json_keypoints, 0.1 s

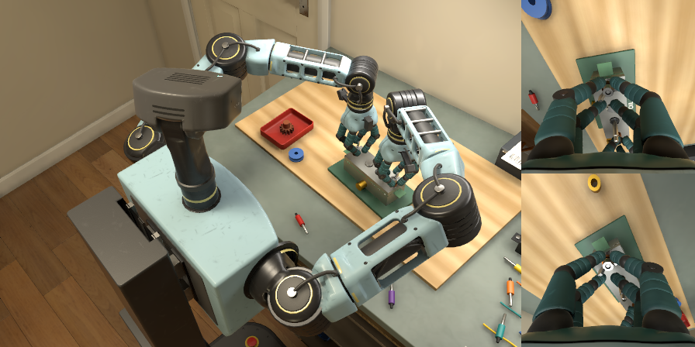R 518 -69 105, 0 0 -100, -83 55 0, 5, tips 19 -11 131, 19 10 130, -19 11 131, -19 -11 131. L 529 62 105, 0 -1 -100, 97 -26 0, 4, tips 20 10 130, 19 -11 131, -19 -10 130, -19 11 131. Base. Camera -168 -531 1033, 37 56 -75, 77 -63 -9
{"right": {"points": [518.2, -68.6, 224.6, 528.5, -75.4, 104.6, 507.8, -61.8, 104.7], "thumb": [18.5, -11.0, 130.9], "index": [18.6, 10.0, 130.4], "middle": [-18.6, 11.1, 131.0], "ring": [-18.6, -10.7, 131.0]}, "left": {"points": [529.2, 63.2, 225.2, 541.1, 59.2, 105.3, 517.7, 65.4, 105.2], "thumb": [19.7, 9.6, 130.5], "index": [18.6, -10.9, 131.0], "middle": [-18.6, -9.9, 130.3], "ring": [-18.6, 10.9, 131.1]}, "base": [0.0, 0.0, 0.000]}

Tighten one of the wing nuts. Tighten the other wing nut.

{"right": {"points": [518.3, -68.2, 225.2, 528.8, -75.8, 105.2, 507.5, -60.5, 105.3], "thumb": [18.5, -10.7, 131.0], "index": [18.6, 11.3, 130.6], "middle": [-18.6, 10.9, 131.5], "ring": [-18.6, -10.9, 131.5]}, "left": {"points": [529.1, 63.6, 225.6, 542.5, 59.1, 105.7, 516.1, 66.2, 105.6], "thumb": [17.7, 12.5, 131.5], "index": [18.6, -11.1, 131.1], "middle": [-18.6, -12.9, 131.4], "ring": [-18.6, 11.3, 131.4]}, "base": [0.0, -0.1, 0.000]}
